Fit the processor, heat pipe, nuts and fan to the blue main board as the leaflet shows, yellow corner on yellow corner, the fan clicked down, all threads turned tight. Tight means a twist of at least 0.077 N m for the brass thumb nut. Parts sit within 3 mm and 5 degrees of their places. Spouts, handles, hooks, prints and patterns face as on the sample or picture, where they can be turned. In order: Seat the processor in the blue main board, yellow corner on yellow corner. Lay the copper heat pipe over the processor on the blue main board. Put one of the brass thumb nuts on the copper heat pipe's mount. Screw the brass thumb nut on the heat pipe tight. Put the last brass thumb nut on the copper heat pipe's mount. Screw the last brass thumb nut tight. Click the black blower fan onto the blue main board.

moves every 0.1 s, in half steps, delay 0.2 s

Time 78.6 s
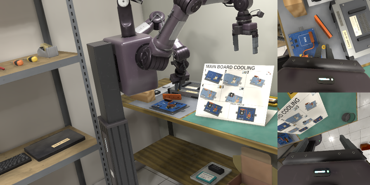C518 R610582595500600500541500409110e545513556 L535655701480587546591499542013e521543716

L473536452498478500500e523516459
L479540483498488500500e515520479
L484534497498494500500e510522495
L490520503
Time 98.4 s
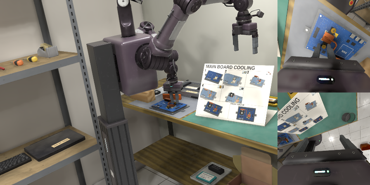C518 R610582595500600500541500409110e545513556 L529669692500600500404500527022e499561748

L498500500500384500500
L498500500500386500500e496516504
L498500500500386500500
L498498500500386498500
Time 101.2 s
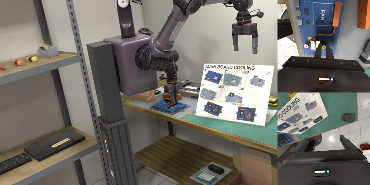C518 R610582596500600500541500409110e545514557 L529669692500600500595500532014e497568750

L498498500500614500500
L498498500500614500500
L498498500500616500500e508478495
L498498500500616500500
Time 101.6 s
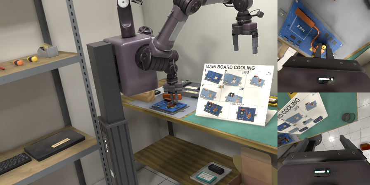C518 R610582596500600500541500409110e545513557 L529669692500600500586500449014e497565749

L498498500500614498500
L498498500500614498500e507478492
L498498502500616500500
L498498502502616500500e506490494
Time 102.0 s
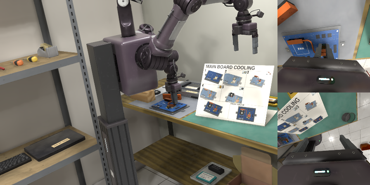C518 R610582595500600500541500409110e545513556 L529669692500600500527500404014e499560747

L498498502502614500500e498510504
L498498502500614500500
L498498502500614500500
L498498502500616500500e500504500
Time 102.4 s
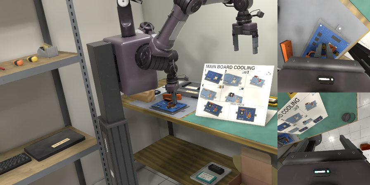C518 R610582595500600500541500409110e545513556 L529669692500600500444500417014e500560747

L498498502500616500500
L498498502500614500510
L498498502500614500508e502502498
L498498502500606500500
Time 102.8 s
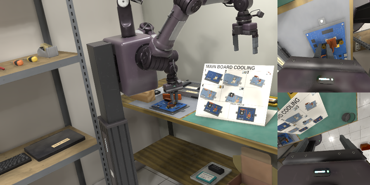C518 R610582595500600500541500409110e545513556 L529669692500600500400500500014e500559747

L498498502500568498500
hold
L498498500500504500500
hold
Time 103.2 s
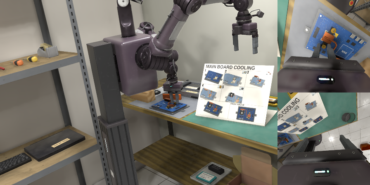C518 R610582596500600500541500409110e545513556 L529669692500600500413500550022e500559747

hold
hold
L498500500500452500500
L498498500500404500500
L498498500500386500500
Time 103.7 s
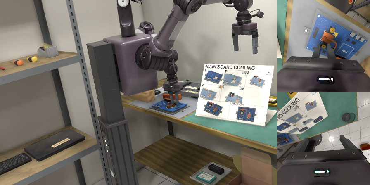C518 R610582596500600500541500409110e545513556 L529669692500600500411500546022e499560747

L498500500500384500500
L498500500500384500500
L498500500500386500500e496516504
L498500500500386500500
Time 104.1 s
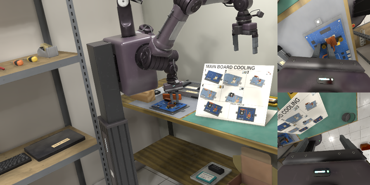C518 R610582596500600500541500409110e545513556 L529669692500600500412500453022e498565749

L498498500500386498500
L496498500500386498500
L498500500500384500500e498516502
L498500500500384500500
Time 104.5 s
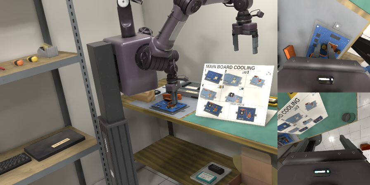C518 R610582595500600500541500409110e545513556 L529669692500600500468500405022e496569750

L498500500500386500500
L498500500500386500500e496516504
L498498502500386500500
L498498500500384500500e502498500
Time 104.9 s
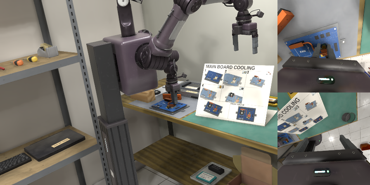C518 R610582596500600500541500409110e545513556 L529669692500600500552500414022e495573751

L498498500500384500500e506490498
L498498500500386498500
L496500500500386500500e498508502
L498500500500384500500e506494498
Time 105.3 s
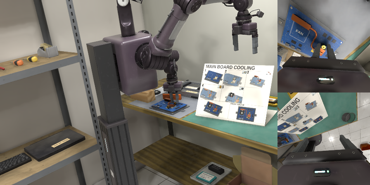C518 R610583596500600500541500409110e545513556 L529669692500600500599500484022e495573751

L498500500500386500500e506494496
L498498500500386500500
L498498500500384500489e498506504
L498500500500384500500e504494500
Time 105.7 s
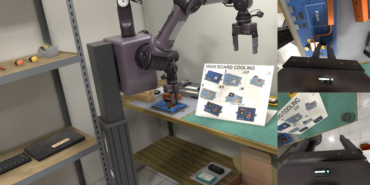C518 R610582595500600500541500409110e545513556 L529669692500600500569500573022e495573751

L498500500500402498500e504492498
L498500500500482500500
L498498502500570500500
L498498502500610500500e506484496
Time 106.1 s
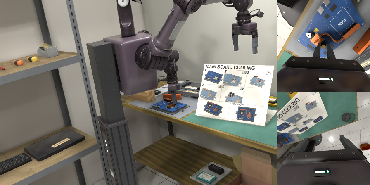C518 R610582595500600500541500409110e545513556 L529669692500600500519500598014e495572751

L498498502500618500496
L498498502500618500500
L498498502500618500500
L498498502500618500500
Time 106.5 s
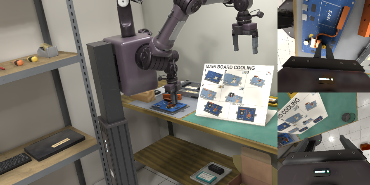C518 R610582595500600500541500409110e545513556 L529669692500600500581500559014e496569750

L498498502500618500500
L498498502502618500500e513482491
L498498502502618498500
L498498502500618500500
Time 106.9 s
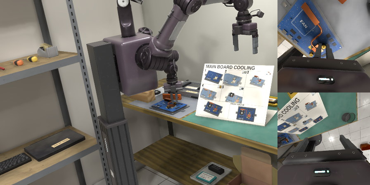C518 R610582595500600500541500409110e545513556 L529669692500600500597500474014e497566749

L498498502500618500500e506478494
L498498502500618500500
L498498502500618500500
L498498502500618500500
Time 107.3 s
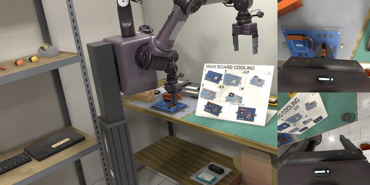C518 R610582595500600500541500409110e545513556 L529669692500600500530500405014e499562748

L498498502500618498500
L498498502500618498500e502498496
L498498502500618500500e500504500
L498498502502618500500
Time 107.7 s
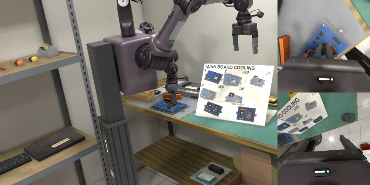C518 R610582595500600500541500409110e545513556 L529669692500600500445500417014e499560747

L498498502502620500500e500504502
L498498502500620500505
L500498500500610500500
L498498500500568500500
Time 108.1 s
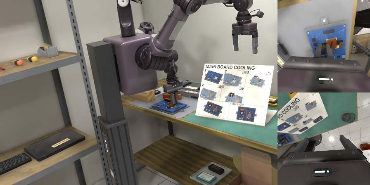C518 R610582595500600500541500409110e545513556 L529669692500600500400500491013e499560747

L498498500500526500500
hold
hold
hold
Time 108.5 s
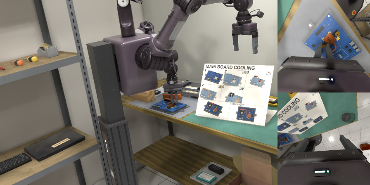C518 R610582596500600500541500409110e545513556 L529669693500600500402500521013e500559747

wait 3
L498498498
hold
hold
L498498498500522500500
L498498498500542500500
L498498498500532500500
hold
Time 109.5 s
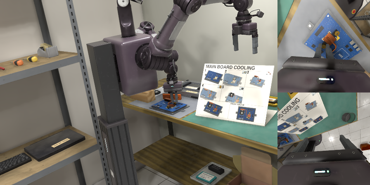C518 R610582596500600500541500409110e545513556 L529669692500600500407500536014e501558746

hold
L498498500500500500510
L498498500500500500509
hold
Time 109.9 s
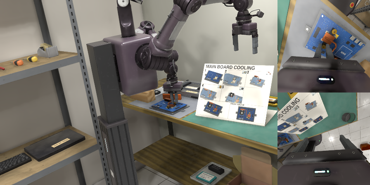C518 R610582596500600500541500409110e545513556 L529669692500600500408500540014e501558746

hold
hold
hold
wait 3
L498492500
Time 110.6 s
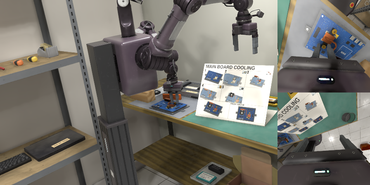C518 R610582595500600500541500409110e545513556 L529669692500600500409500540023e501558746

L498486500
L500476502
L502466506500494498540
L509462517500478498540
L518464531500460500540
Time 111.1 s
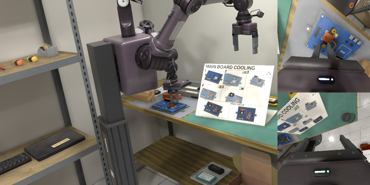C518 R610582595500600500541500409110e545513556 L529665692500600500408500540023e498555747

L529472546500436500540e473490512
L540480559500416500540e473500516
L544488567498406500533e477506512
L543494569500402500500
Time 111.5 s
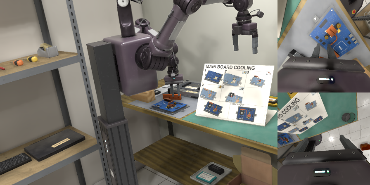C518 R610582595500600500541500409110e545513556 L535658700500600500400500503039e492553750

L533496570500402500500
L521498574500402500500
L505500576500400498500
L489500577502400498500
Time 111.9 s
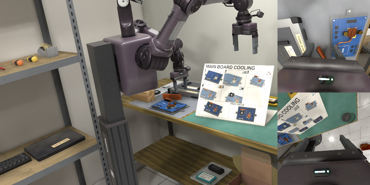C518 R610582596500600500541500409110e545513556 L544657718500600500431499428064e487556753

L471500578500400500500e449514519
L459498575500400500500e439512518
L449498573500400500500e433516516
L441498568500402500500e431518511
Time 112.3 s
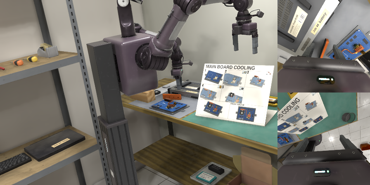C518 R610582596500600500541500409110e545513556 L540657733500600499491499400064e474560758

L438498564502402500500
L436500560502400500500
L434502558500400500500
L434502556500402500500
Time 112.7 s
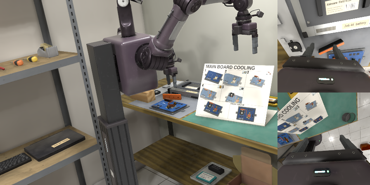C518 R610582596500600500541500409110e545513556 L528657748500600500562500421064e457564760

L436506554500402500500
L438510552500400500500
L447514547502400500500
L455516539500404502500
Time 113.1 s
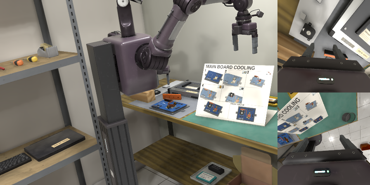C518 R610582596500600500541500409110e545513556 L514659760501600499599499486064e441570758

L464522530500418502500
L475526520500436500500
L485526511502458500500
L494522504502478500500
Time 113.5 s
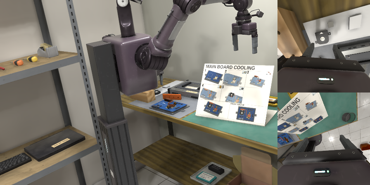C518 R610582596500600500541500409110e545513556 L504664769500600499584500555064e435572756

L498516498
L498510498
L498504498500500500500
hold
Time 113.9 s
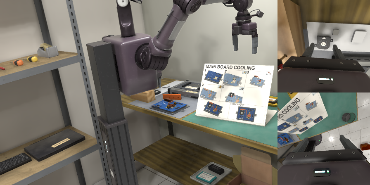C518 R610582596500600500541500409110e545513556 L503668770500600500578500563064e436572756

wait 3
L500498496
hold
L500498496
hold
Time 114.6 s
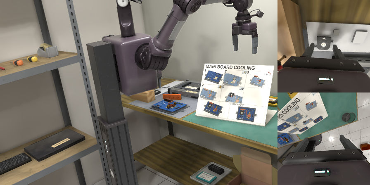C518 R610582596500600500541500409110e545513556 L504668770500600500578500563064e436572756

hold
hold
L498504498
L498514498
L500520498
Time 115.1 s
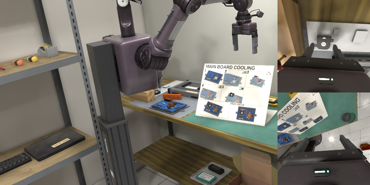C518 R610582596500600500541500409110e545513556 L504669770500600500578500563064e436572756

L500522498
L498516498
L498510498
hold
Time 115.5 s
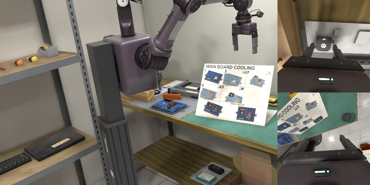C518 R610582596500600500541500409110e545513556 L504674769500600500578500563064e438573757

hold
L498498498500498500484
hold
hold
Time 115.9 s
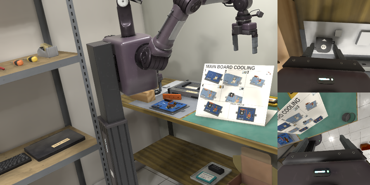C518 R610582596500600500541500409110e545513556 L504674769500600500578500563064e438573757

hold
L498498498500500500495
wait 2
L500486498
L500472498500504500500
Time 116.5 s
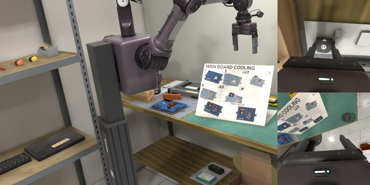C518 R610582596500600500541500409110e545513556 L504674769500600500577500563051e438573757

L507450492500520500500
L517434485500538500500
L542434469500558500500
L565446450500572500500
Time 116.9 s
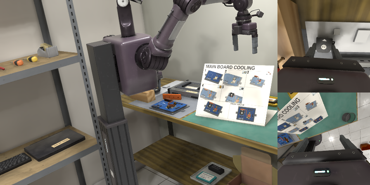C518 R610582596500600500541500409110e545513556 L506665768500600500586500551051e437572756

L587466436502578500500e585470516
L595484424500580500500
L584492415500580500500
L561498404500580500500
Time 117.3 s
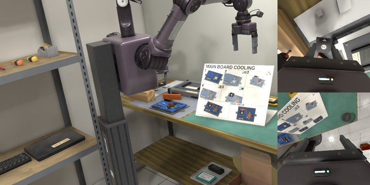C518 R610582596500600500541500409110e545513556 L523657755500600500600500496051e453567760

L525498395500580498500
L489498391500576498500e532490496
L455498395498564500500e512492497
L435500399498546500500e500500498
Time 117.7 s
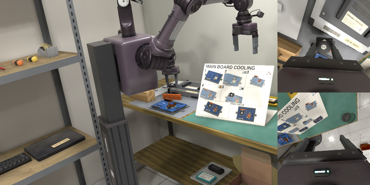C518 R610582596500600500541500409110e545513556 L531657736500600501584500445051e465564759

L430508409500524500500
L437516424500508500500
L454524445
L468528462
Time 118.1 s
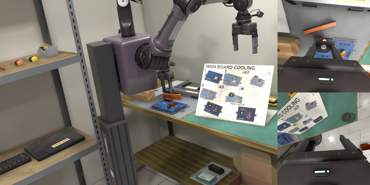C518 R610582596500600500541500409110e545513556 L518658715500600501564500423051e465565759

L483526481
L494520494
L498512500
hold
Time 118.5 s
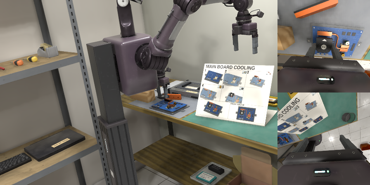C518 R610582596500600500541500409110e545513556 L512664708500600500564500423051e468568759

hold
hold
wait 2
L500498502
hold
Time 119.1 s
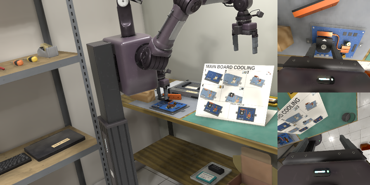C518 R610582596500600500541500409110e545513556 L512665708500600500564500423051e468568759

hold
hold
L496506498
L494514496
L496516498
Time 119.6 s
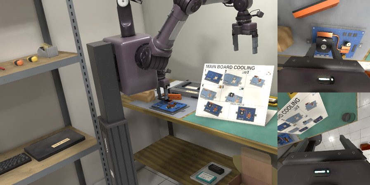C518 R610582596500600500541500409110e545513556 L512665709500600500564500423051e468568759

L496516500
L498514500
L500510500
L498510500
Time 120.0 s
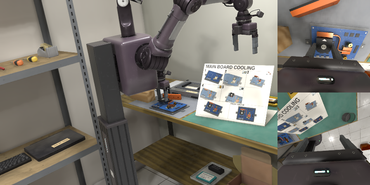C518 R610582596500600500541500409110e545513556 L512669708500600500564500423051e468570759

L498510500
L498510498
L498510500e510500501
L498508500e506498498
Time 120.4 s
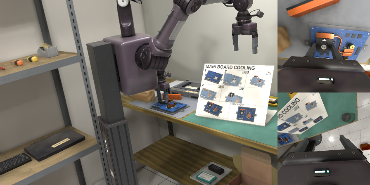C518 R610582596500600500541500409110e545513556 L512671708500600500564500423051e469571759

L498512500e508502499
hold
hold
hold
